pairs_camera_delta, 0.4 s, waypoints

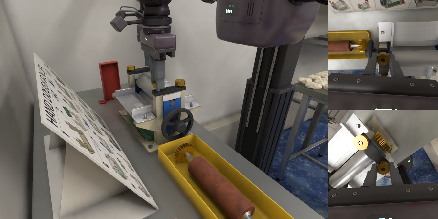R -52 -168 716, 1 89 46, 10 -46 88, 26. L -17 -71 532, 1 88 47, -38 -43 82, 26. Base. Camera 391, -1 -88 -47

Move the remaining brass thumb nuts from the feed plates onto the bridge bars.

R: position x=+0 y=+4 z=+2 rotation rx=+0.2 ry=+0.0 rz=+0.0 grip=-8 | L: position x=+0 y=+4 z=+2 grip=-8 | base forward=+0 left=+0 turn_left=+0.0
